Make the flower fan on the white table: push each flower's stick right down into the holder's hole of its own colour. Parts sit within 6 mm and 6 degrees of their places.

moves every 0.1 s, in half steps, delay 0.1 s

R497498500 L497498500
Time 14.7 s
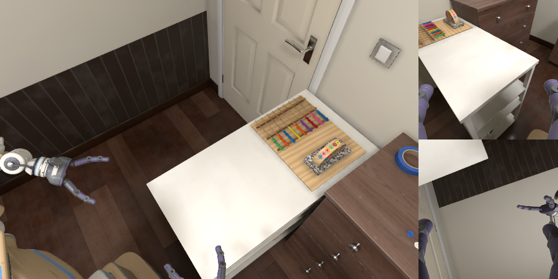C557 R477693282453537580413467464126t500426646i500574647e490697184 L396697343590544494492501400126t500575646i500426647e292692370

R496494498 L497494500
R498486497e501490504 L498486497e507494502
R498474497e501480507 L498474497e510484503
R497462500e501466507 L498462497e510472503
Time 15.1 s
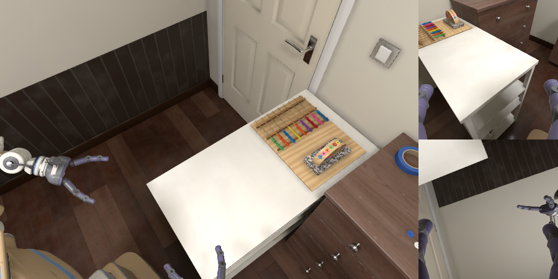C557 R477690282453537580413467464126t500426646i500574647e490695184 L396694343590544494492501400126t500575646i500426647e293690370

R497454500e501458507 L497454500e508464501
R497444500e501454512 L497446500e511460501
R497446500e503458513 L497446500e511460504
R496456498e502464509 L499456498e508464501
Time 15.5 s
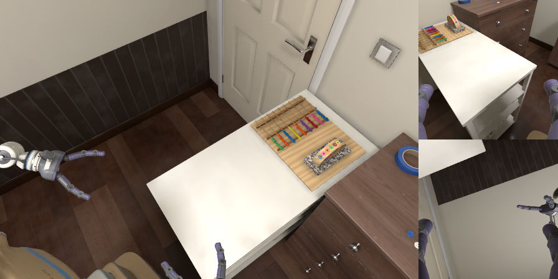C557 R477680282453537580413467464126t500426646i500574647e490686186 L396684343590544494492501400126t500575646i500426647e295682370

R498464497e499468506 L499464498e506470501
R499462498e498464504 L498464497e504468502
R497456500e499458506 L498456497e503462500
R497454500e500454503 L497452500e504458499
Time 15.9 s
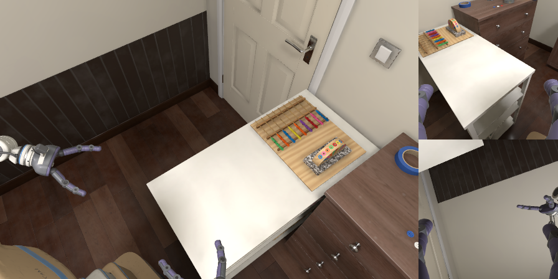C557 R477672282453537580413467464126t500426646i500574647e490679186 L396676343590544494492501400126t500575646i500426647e295674370

R496454498e499458506 L497454500e504462499
R499460498e499464506 L497460500e503466500
R497464500e502466506 L499464498e503468500
R497462500e501464504 L499462498e506466501
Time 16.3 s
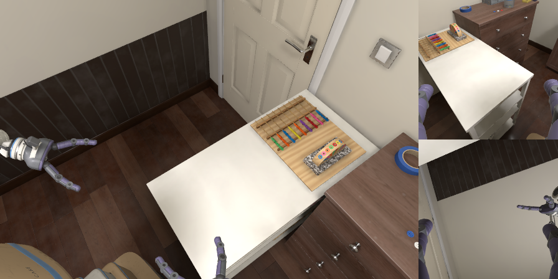C557 R477664282453537580413467464126t500426646i500574647e490671187 L396668343590544494492501400126t500575646i500426647e296667370

R496460498e501464504 L496462498e504468502
R498458497e501462504 L496458498e506466501
R496464498e500466503 L498464497e504468499
R497464500e501464504 L499462498e503468500
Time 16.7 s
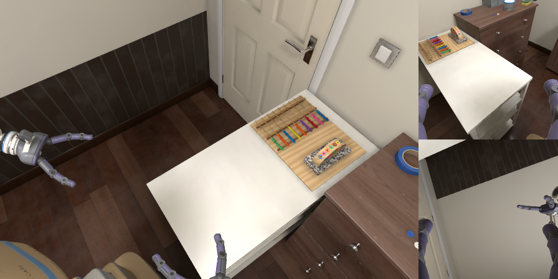C557 R477657282453537580413467464126t500426646i500574647e490663187 L396660343590544494492501400126t500575646i500426647e296659370

R497462500e501464504 L497462500e503468500
R497462500e499466506 L497464500e506470501
R496458498e501462507 L497458500e506466501
R498456497e501458504 L499456498e503460500
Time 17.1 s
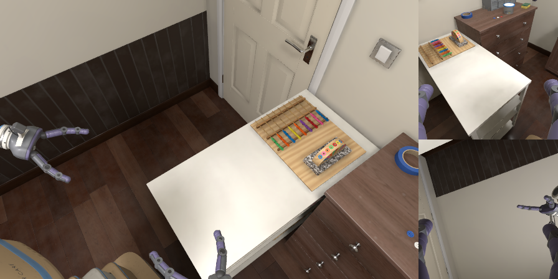C557 R477649282453537580413467464126t500426646i500574647e490656187 L396653343590544494492501400126t500575646i500426647e297653370

R499456498e500458503 L497458500e503460500
R497468500e500466503 L496468498e500472500
R497480500e498478501 L496478498e500482500
hold
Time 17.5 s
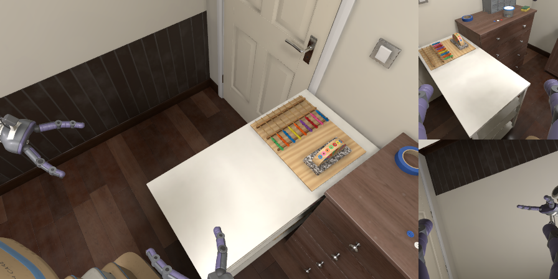C557 R477643282453537580413467464126t500426646i500574647e490649187 L396646343590544494492501400126t500575646i500426647e297646370

hold
R496496498
L499496498
hold
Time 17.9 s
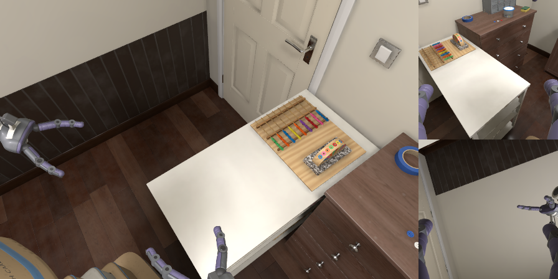C557 R477643282453537580413467464126t500426646i500574647e489649187 L396646343590544494492501400126t500575646i500426647e297646370

hold
L499494498496498498500
L506488498489496496500
L514482499480492491500
L523474500469488486500
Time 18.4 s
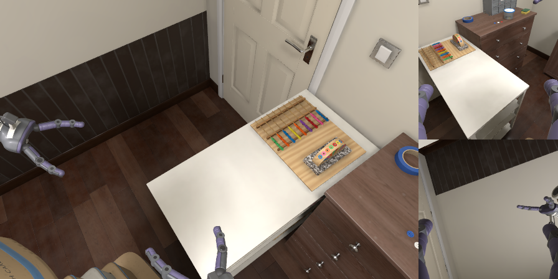C557 R477643282453537580413467464126t500426646i500574647e489649187 L397645343591542493494496400126t500575646i500426647e298647370

L531464501458484482500
L537456504447482478500
L540450509433480474500
L542446518421476471500
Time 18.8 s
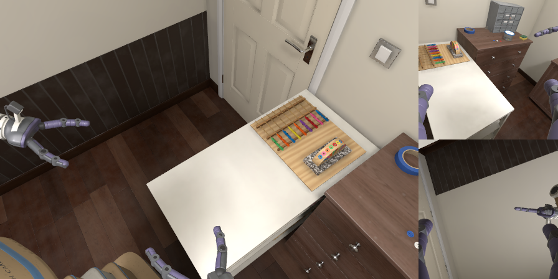C557 R477643282453537580413467464126t500426646i500574647e489649187 L405638344596528493503465407126t500575646i500426647e302651371

L542444528408474468500
L539442540396474465500
L536446555383474462500
L530454573372472458500
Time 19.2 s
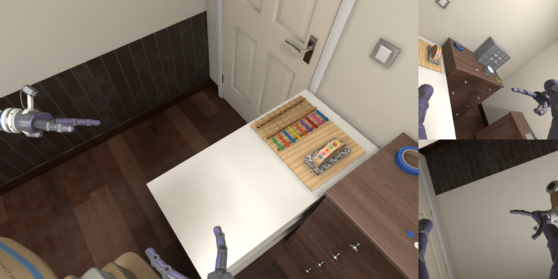C557 R477643282453537580413467464126t500426646i500574647e489649187 L414626350600504500503413451126t500575646i500426647e309660371

L522468592362472454500
L513490607356472450500
L502512618353470446500
L490540626349468441500e535574467
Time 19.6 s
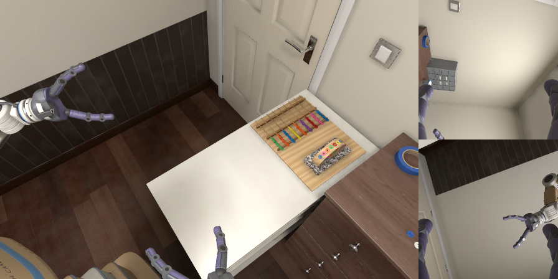C557 R477643282453538580413467464126t500426646i500574647e489649187 L419621371595485527474414544126t500575646i500426647e316673367

L476568628347466435500e529572462
L466596624347462430500e526572456
L454622613350454427500e526570452
L443642599355448423500e526566449
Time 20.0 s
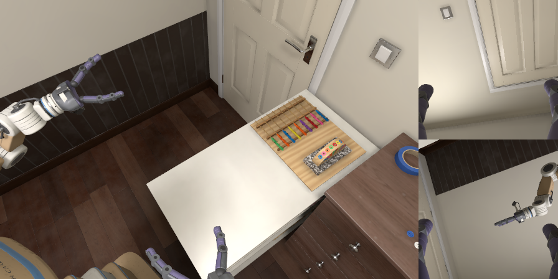C557 R477643282453537580413467464126t500426646i500574647e489648186 L415637398579495562439512578126t500575646i500426647e321688358

L432646579361442418500e523560449
L425636560372436415500e523550451
L421612542384432411500e522538457
L420588530395430409500e523530464
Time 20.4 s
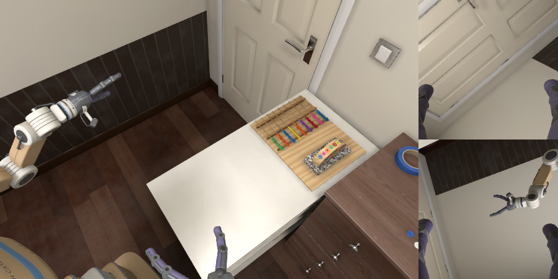C557 R477643282453537580413467464126t500426646i500574647e489649187 L401667414555528579454589500126t500575646i500426647e326699347

L421572522408428410500
L424562514417428415500
L433556505426434423500
L439556497433436428500
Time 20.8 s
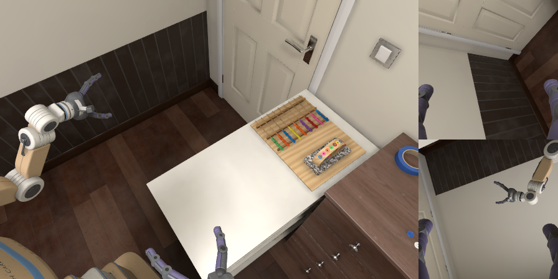C557 R477643282453537580413467464126t500426646i500574647e489649187 L386683418540551576526574438126t500575646i500426647e331704339

L447552491440440438500e512510480
L454548488449446448500e512508483
L464542487455454456500e510506484
L470536488463462466500e507504489
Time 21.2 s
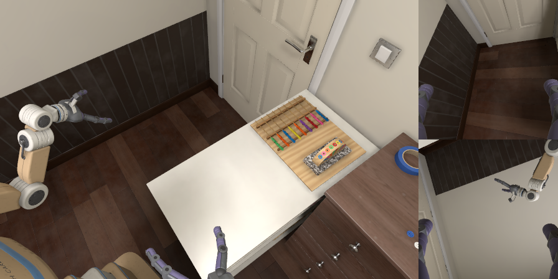C557 R477643282453537580413467464126t500426646i500574647e489649187 L376695416536565567574525437126t500575646i500426647e334706334

L479526489472472474500
L485518491482482484500
L491508495491490492500
hold
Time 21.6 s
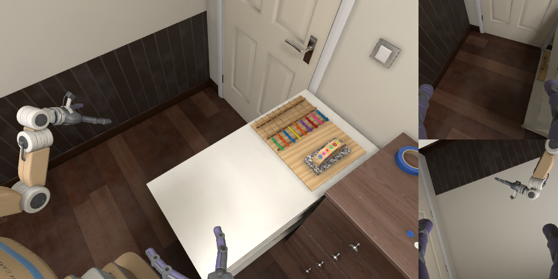C557 R477643282453537580413467464126t500426646i500574647e489649187 L373700414536570561586501449126t500575646i500426647e335707333

hold
L497498500
hold
hold
hold
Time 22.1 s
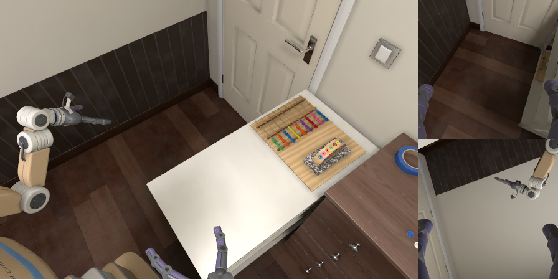C557 R477643282453537580413467464126t500426646i500574647e489649187 L373701413535571561586500450126t500575646i500426647e335707333

L494496499
hold
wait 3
B500503497
B501507494
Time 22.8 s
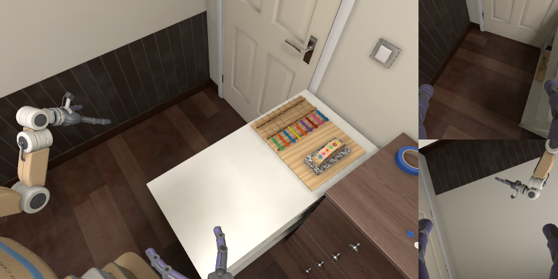C557 R477643282453537580413467464126t500426646i500574647e489649186 L373700414535571561586500450126t500575646i500426647e335707333

B502511490
B503515486
B503519481
B504523477
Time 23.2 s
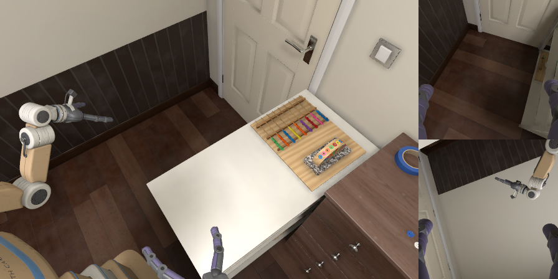C557 R475643282455537581412467467126t500426646i500574647e485649187 L375700417537571560585500447126t500575646i500426647e335707337

B504527474
B505531470
L496498501 B506535467
B507538464
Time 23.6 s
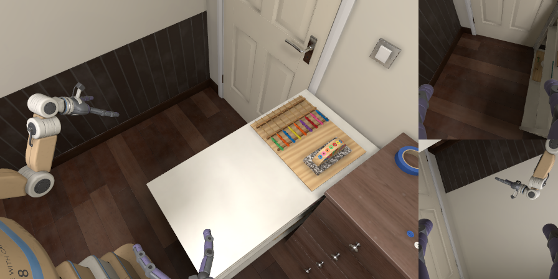C557 R469643283463537585409467475126t500426646i500574647e470649187 L381700426543571556580500439126t500575646i500426647e334707351

B508542460
B509545455
B510548452
B510552450
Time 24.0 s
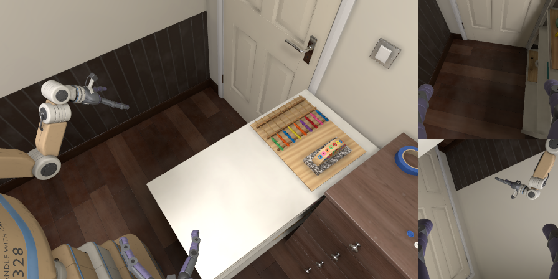C557 R462643284474537589407467486126t500426646i500574647e450649189 L393700437549571551571500430126t500575646i500426647e336707368

B510555448
B511557445
B512561440
B513564438
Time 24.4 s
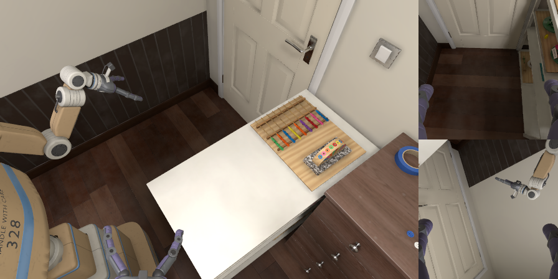C557 R452643287488537592406467501126t500426646i500574647e426649195 L408700450557571542559500420126t500575646i500426647e342707391

B513565437
B514568434
B515571431
B515571431
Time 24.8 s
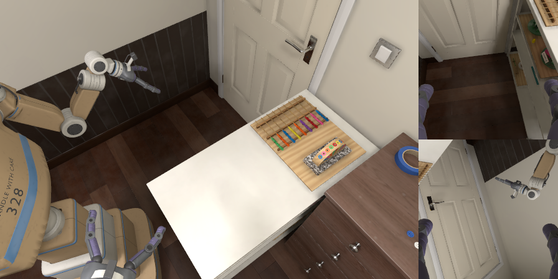C557 R442643294506537593407467519126t500426646i500574647e399649208 L428700461564571531544500410126t500575646i500426647e352707415

B516574428
B516574428
B517577425
B517577425
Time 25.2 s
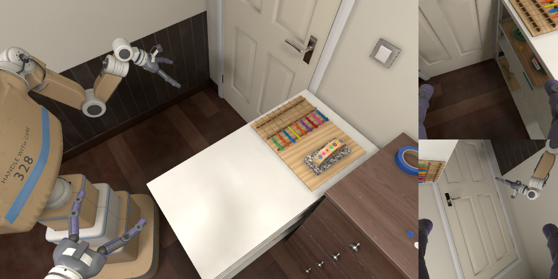C557 R432643302524537589413467537126t500426646i500574647e372649227 L453700469569571517524500403126t500575646i500426647e370707440

B517579423
B517579424
B517578424
B518579423
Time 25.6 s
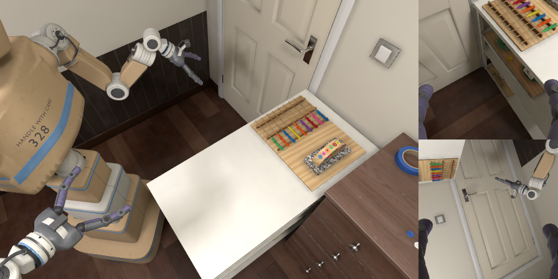C557 R424643314543537582424467555126t500426646i500574647e349649253 L481700472571571502502500400126t500575646i500426647e393707461

B517579423
B517578424
B517578423
B517576426
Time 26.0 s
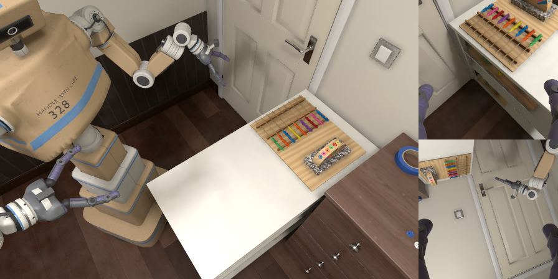C557 R418643326560537571437467571126t500426646i500574647e332649283 L509701468569571486481500402126t500575646i500426647e420707477

B517577425
B516576427
B516575427
B515573429
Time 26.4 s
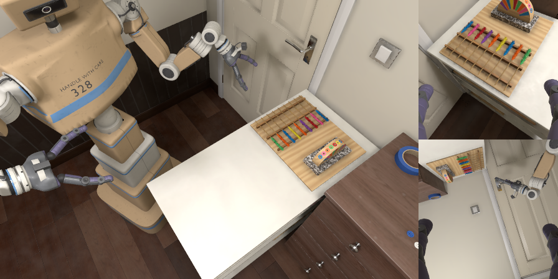C557 R416643339574537556454467582126t500426646i500574647e322649316 L534700459565571472460500408126t500575646i500426647e449707486

B515571430
B514568434
B514568434
B513565437
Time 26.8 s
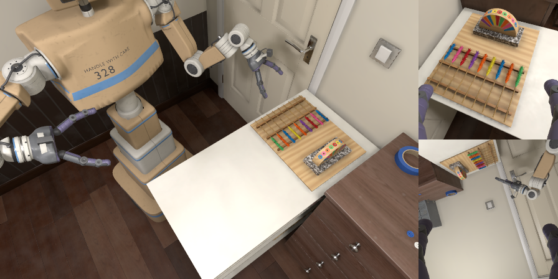C557 R416643351583537541471467590126t500426646i500574647e319649347 L555700446558571460443500418126t500575646i500426647e477707489

B513562440
B513560442
B512558444
B510554448
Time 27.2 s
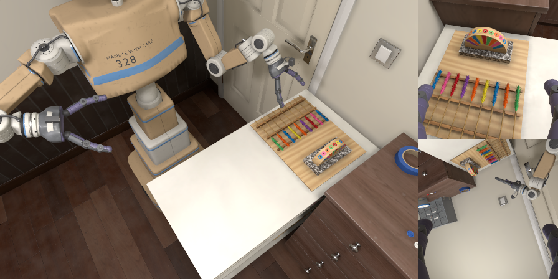C557 R418643362589537526486467593126t500426646i500574647e322649373 L571700431551571451430500428126t500575646i500426647e502707487

B509550452
B509547454
B509544457
B508540461
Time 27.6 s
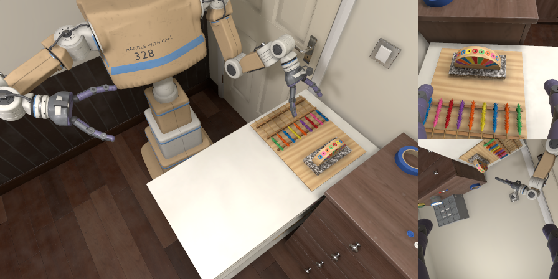C557 R421643370592537514499467594126t500426646i500574647e327649394 L581700418544571444421500438126t500575646i500426647e520707483

B507538464
B506534467
B505530471
B504526474
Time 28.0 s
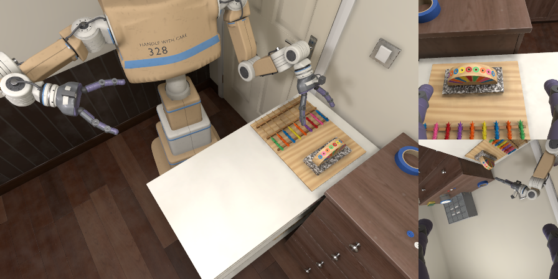C557 R423643375593537505508467594126t500426646i500574647e333649408 L588700408538571440416500446126t500575646i500426647e534707478

B503522479
B503518483
B503514487
B502510491
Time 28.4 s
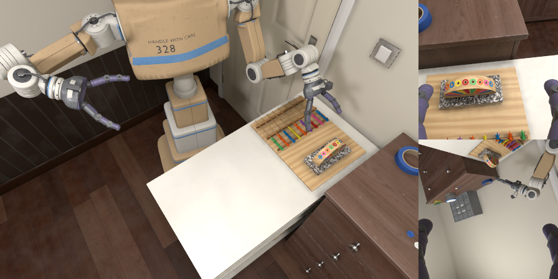C557 R425643378593537501513467594126t500426646i500574647e335649415 L591700403535571439413500451126t500575646i500426647e539707476

B501506494
hold
hold
hold
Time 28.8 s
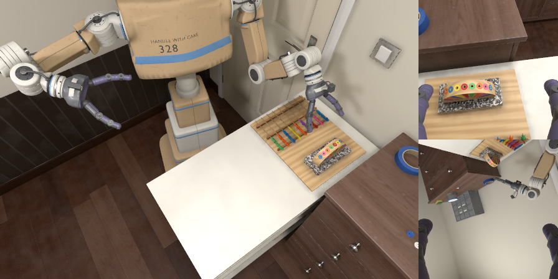C557 R425643379593537499514467593126t500426646i500574647e337649418 L592700401534571438412500452126t500575646i500426647e542707475

hold
hold
hold
B493499502
B479498507
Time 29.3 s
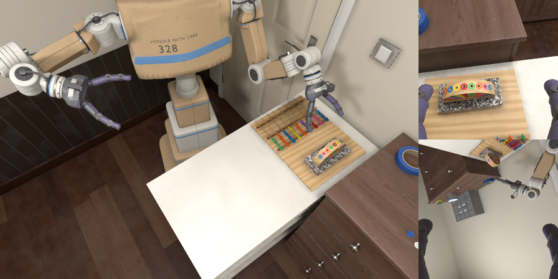C557 R425643379593537499514467593126t500426646i500574647e337649418 L592700401534571438412500452126t500575646i500426647e541707475

B464496512
B456496514
B459496512
B470497509
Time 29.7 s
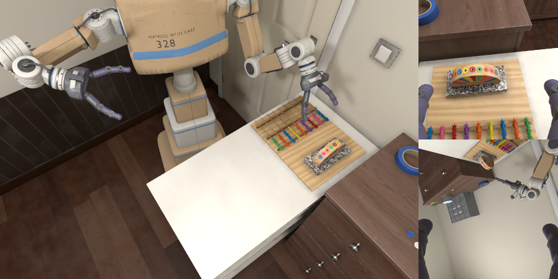C557 R423642392593537502511467594126t500426646i500574647e333649429 L588700420536570439414500449126t500575646i500426647e535707493

hold
hold
hold
hold
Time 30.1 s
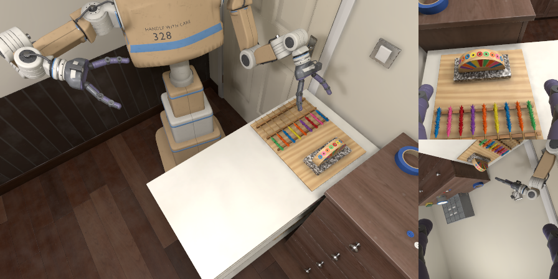C557 R422643395593537504510467594126t500426646i500574647e333649430 L588701425537571440415500448126t500575646i500426647e535707496

hold
hold
hold
hold
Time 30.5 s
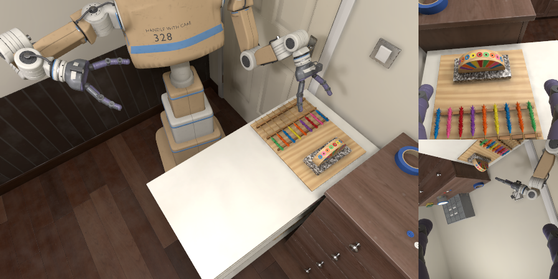C557 R422643396593537503510467594126t500426646i500574647e332649431 L587700425537571440415500448126t500575646i500426647e534707497

hold
hold
hold
hold
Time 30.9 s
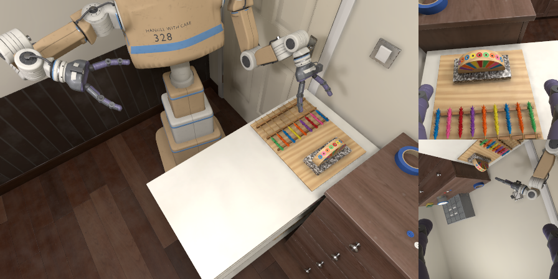C557 R422643395593537503510467594126t500426646i500574647e332649430 L588700425537571440415500448126t500575646i500426647e535707497

hold
hold
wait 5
L501514512505500503500t500498500i500502500
L501530520511500507500t500488500i500512500
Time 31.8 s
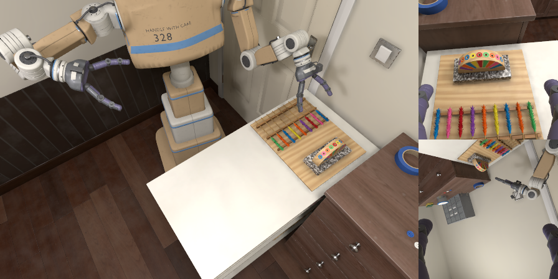C557 R422643395593537503510467594126t500426646i500574647e332649430 L587701426536572441415500448126t500574646i500426647e534707497

L500546528513498510500t500488500i500512500
L499556534517498512500t500489500i500511500
L500560538520498512500t500493500i500511500
L500560538520498512500t500494500i500511500
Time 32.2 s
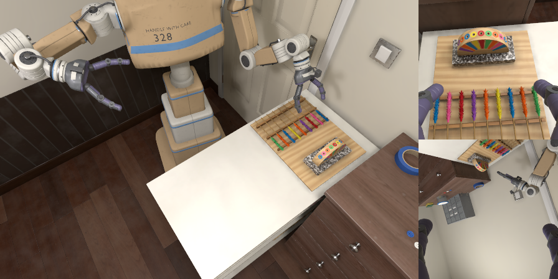C557 R422643396593537503510467594126t500426646i500574647e332649430 L587713432531581450415500447103t500560646i500441647e534709500

L500560536518498514500t500495500i500511500
L501562537518498514500t500494500i500511500
L500560538520498512500t500493500i500511496
L499560537520498512500t500492500i500511492
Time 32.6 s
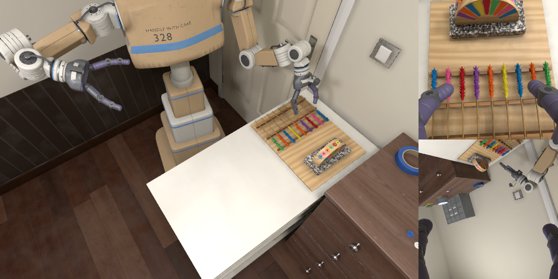C557 R422643395593537503510467594126t500426646i500574647e332649430 L587726439524589462416500446082t500553646i500455646e534711503

L499560537518498514500t500492500i500512486
L499562537518500514500t500492497i500511487
L500560536519500511500t500492494i500511491
L500560536519498511500t500492491i500510496
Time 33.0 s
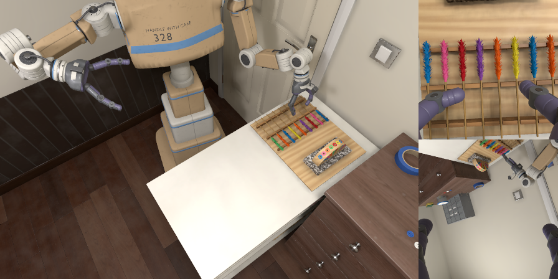C557 R422643395593537503510467594126t500426646i500574647e332649430 L586739447517595474416500446056t500542644i500470632e534712506

L500560533517498512500t500490488i500509499
L500556528516498510500t500490489i500512500
L501548520511500507500t500492493i500507500
L499534511t500494497i500505500
